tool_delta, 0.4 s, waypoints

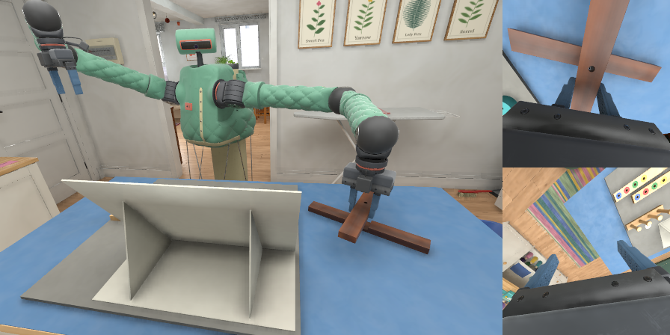R -618 53 805, 0 100 0, 87 0 -49, 110. L 282 369 510, 0 100 0, 78 0 -62, 40. Base. Camera 449, -2 41 91, 100 4 0

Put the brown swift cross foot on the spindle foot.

R500500500500500500500 L500500511500500500490 B500500500
